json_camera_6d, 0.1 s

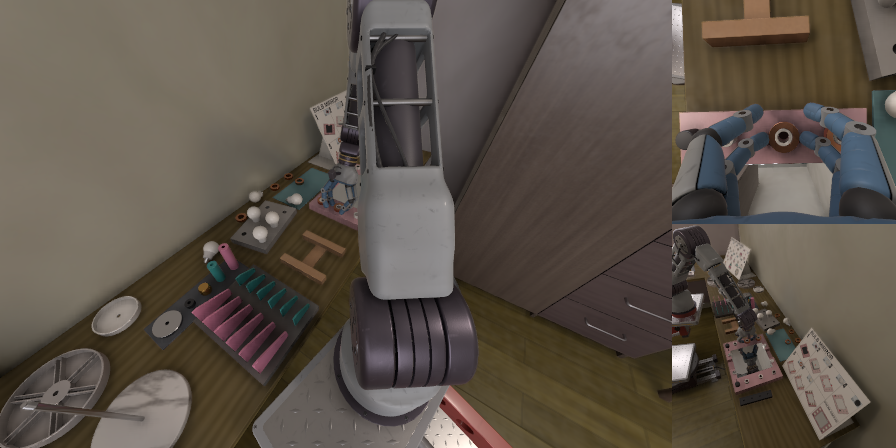R 3 -62 785, -21 88 43, -84 -39 38, 44, tips 18 -30 147, 18 30 147, -18 27 146, -18 -26 146. Base. Camera 571, 0 -70 -72
{"arm": {"position": [0.003, -0.062, 0.785], "rotation": [-0.498, 0.282, -0.820, -0.841, -0.389, 0.376], "gripper": 0.044, "thumb": [0.018, -0.030, 0.147], "index": [0.018, 0.030, 0.147], "middle": [-0.018, 0.027, 0.146], "ring": [-0.018, -0.026, 0.146]}, "base": [0.000, 0.000, 0.000]}

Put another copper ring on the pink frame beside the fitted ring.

{"arm": {"position": [0.003, -0.063, 0.785], "rotation": [-0.497, 0.283, -0.820, -0.841, -0.389, 0.376], "gripper": 0.045, "thumb": [0.018, -0.030, 0.147], "index": [0.018, 0.030, 0.147], "middle": [-0.018, 0.030, 0.146], "ring": [-0.018, -0.026, 0.145]}, "base": [0.000, 0.000, 0.000]}
